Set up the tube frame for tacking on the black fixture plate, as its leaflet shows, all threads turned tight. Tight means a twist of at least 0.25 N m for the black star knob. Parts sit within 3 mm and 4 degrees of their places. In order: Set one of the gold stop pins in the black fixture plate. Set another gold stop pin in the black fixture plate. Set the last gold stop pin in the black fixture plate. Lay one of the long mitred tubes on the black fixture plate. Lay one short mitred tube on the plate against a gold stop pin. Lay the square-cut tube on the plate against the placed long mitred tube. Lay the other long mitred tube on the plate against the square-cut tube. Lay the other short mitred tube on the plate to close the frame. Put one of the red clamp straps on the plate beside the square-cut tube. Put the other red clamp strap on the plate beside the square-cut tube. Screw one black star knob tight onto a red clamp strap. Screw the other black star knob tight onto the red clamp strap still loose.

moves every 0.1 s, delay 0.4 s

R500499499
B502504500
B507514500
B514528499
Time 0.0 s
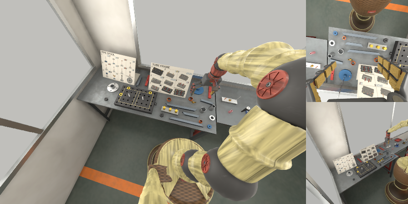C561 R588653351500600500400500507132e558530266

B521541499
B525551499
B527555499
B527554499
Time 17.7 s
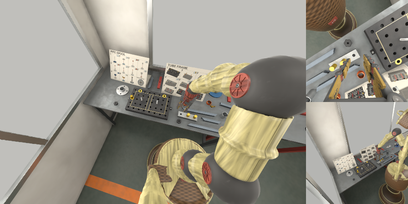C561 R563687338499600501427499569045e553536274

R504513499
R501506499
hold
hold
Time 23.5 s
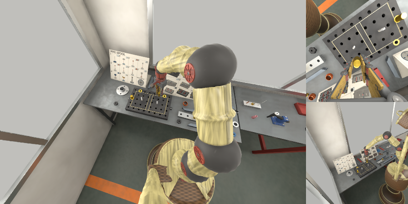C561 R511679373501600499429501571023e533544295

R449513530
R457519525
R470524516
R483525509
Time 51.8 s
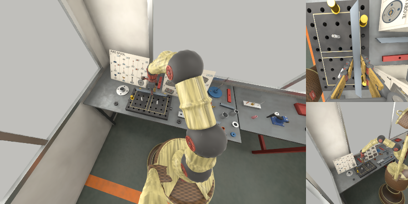C561 R500694383500600500526500597024e526556307

R501512499
R501508499
R502503500
R502499502
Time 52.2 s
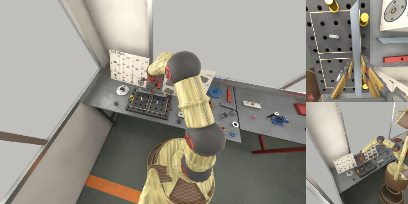C561 R500699383500600499526500597024e525558310

R502498502
hold
R501498500
R500498500
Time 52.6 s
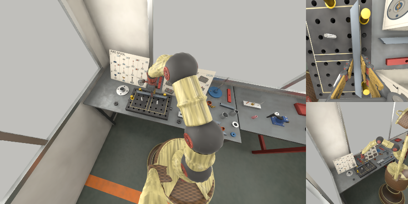C561 R500703383500600500526500597024e525561311

R501499499
R501499499
hold
hold
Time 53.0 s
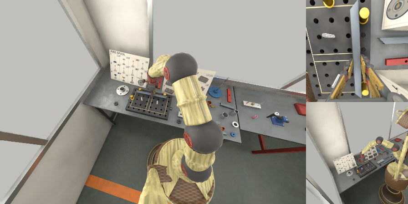C561 R500704384500600500525500597024e525561312

R501499499500500499515
hold
hold
hold
hold
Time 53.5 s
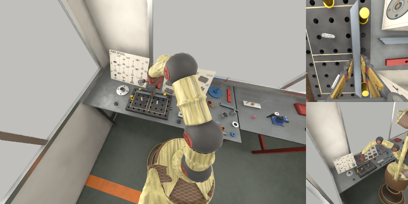C561 R500704384499600500525500597024e525562313

hold
hold
hold
hold
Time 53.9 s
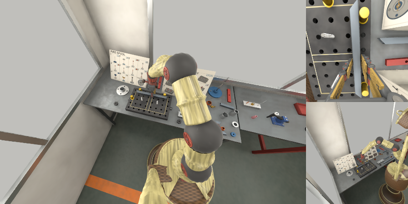C561 R500704384500600500525500597034e524562313

hold
R501492499
R501485499
R501477500
R500474503500498500500
R498476514501488500500
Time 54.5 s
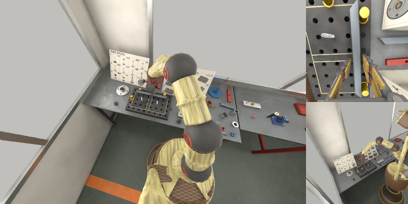C561 R500704384500600500525500597040e524562313

R496482525503475500500
R496489531504465500500
R496493532505460501500
R496497529505458502500
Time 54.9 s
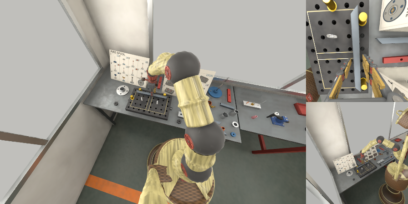C561 R500697385500600500525500597040e525558310

R496497528505458503500
R496498527505458503500
R496499528504457503500
R495502528503457504500
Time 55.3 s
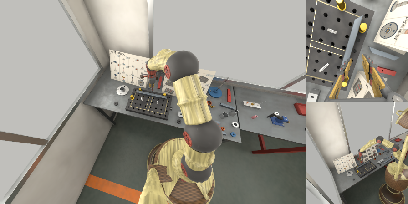C561 R498692396499600505481495598040e525560313

R495505530503459505500
R496510526502466504500
R498515519502475502500
R499514509501486501500
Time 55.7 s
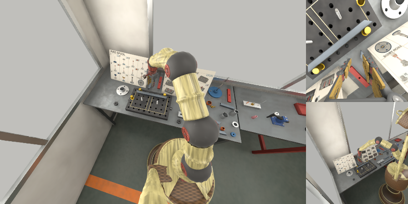C561 R496692408492599508430489570040e526565318

R500510502
R501504498
R501500498
hold
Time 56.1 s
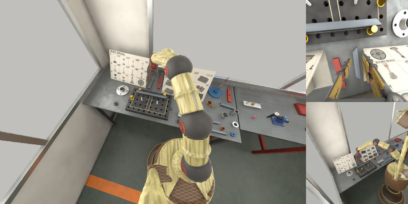C561 R494697419484599504406484530040e527575327

hold
hold
hold
hold
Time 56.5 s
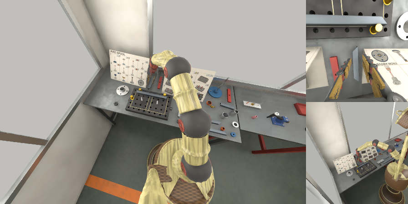C561 R494700419484599504405483525040e527577329

R501505498501500500500
R501513497
R501523497
R500526498
R501523498
R501514498
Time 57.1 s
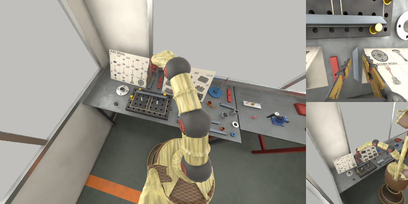C561 R494701420484599504405483525040e527578329

R501505499
hold
R501498499
R501498498500500500473
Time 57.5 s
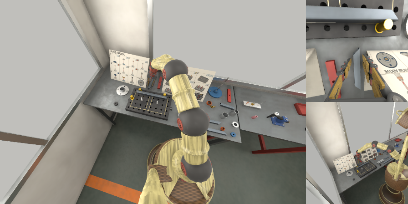C561 R494711419484599504405483525040e526583331

hold
hold
hold
hold
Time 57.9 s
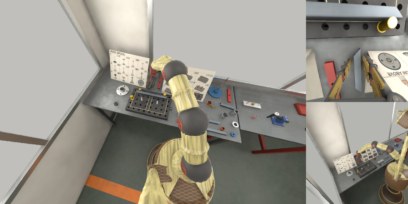C561 R494713419484599504405483525040e526584332

hold
hold
hold
hold
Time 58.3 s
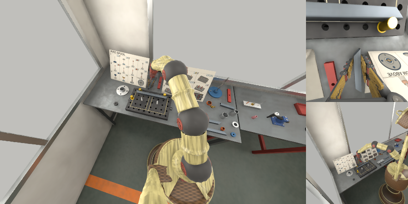C561 R494713419484599504405483525026e526584332

hold
hold
R501493499
R501485499
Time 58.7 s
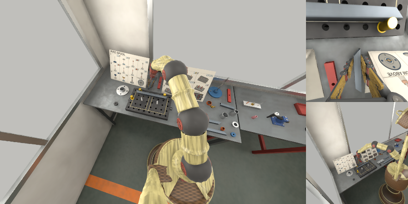C561 R494713419484599504405483525025e526584332

R501470499500500499500
R501456498500500498500
R501442494499500495500
R501437490499500493500
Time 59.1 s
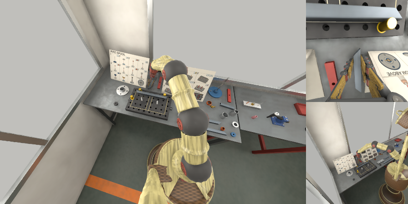C561 R494712419484599504405483525025e526584331

R501443483499500492500
R500456474498500493500
R498474464498500493500
R493487457498500494500
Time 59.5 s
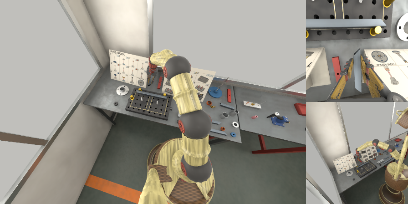C561 R494694417488599503404488525025e526575327

R480496450
R468497447
R458498448
R454498451
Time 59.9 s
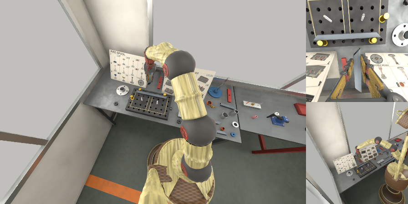C561 R493680406498600501403498526025e524563317

R451499454
R451502456
R456509461
R462515467500500500500
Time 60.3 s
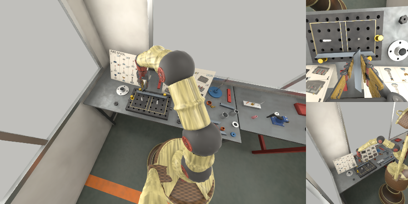C561 R479680386500600501403500526025e519555306

R474521476
R484522485
R495518493
R500512497
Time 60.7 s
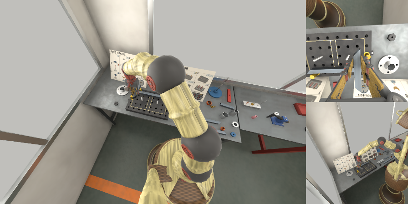C561 R461682370501600500403500526025e511553299

hold
R501500499
hold
hold
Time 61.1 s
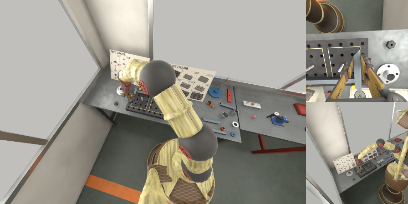C561 R455691365501600500403501526025e505557298

hold
R501497499
hold
hold
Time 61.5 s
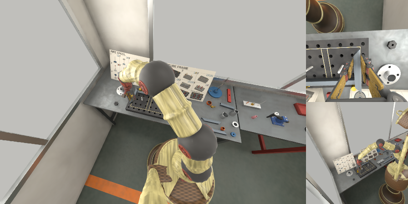C561 R454692365500600500403500526025e505558299

R501500497
R501504496
R501511496
R500515498
R501516498
R501514499
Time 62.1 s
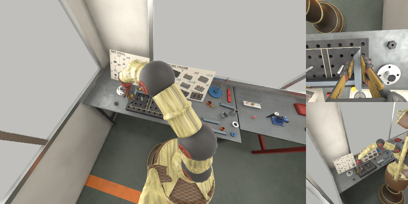C561 R454693364500600500403500526025e505558299

R501509500
R501504502
R500499504
R500499504
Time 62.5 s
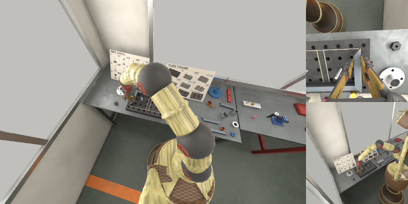C561 R454700364501600500403501526025e503561300

R500498503
R500499501
R501499499
R501500499
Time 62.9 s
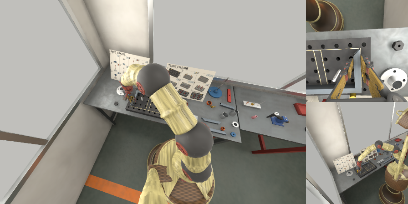C561 R454702365500600500403500526025e502563302

hold
R501499499
hold
hold
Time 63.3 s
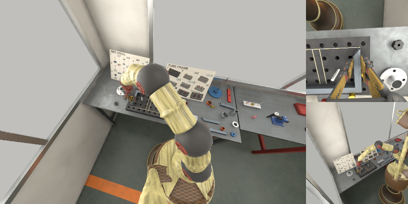C561 R454703366500600500403500526024e502564303

R501498499
R501498499500500500515
hold
hold
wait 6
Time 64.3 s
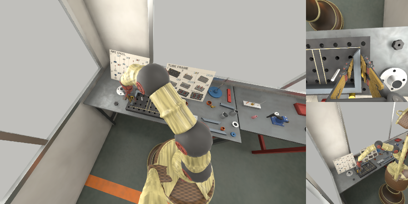C561 R454703366500600500403500526029e502564303

hold
R501491499
R501484499500500501505
R502474499
R506470498
R519470499500502500500
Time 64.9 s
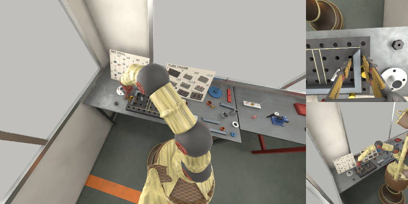C561 R454703366500600500403500526040e502564303

R537476497500505499500
R555484497500509500500
R566489497500511500500
R572494496499512500500
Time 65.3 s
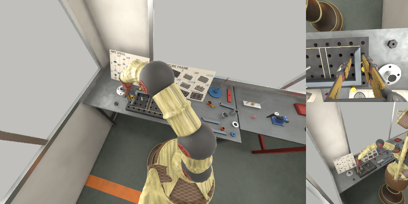C561 R455693366499600500403499526040e505559300

R571496497500513499500
R571499497500514499500
R571499497500514499500
R572498497500515499500
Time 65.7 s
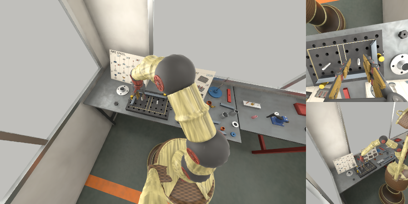C561 R478688365499600500407499538045e516551296

R573498496500516499500
R573499496500517499500
R572499497500517499500
R572499498500517498500
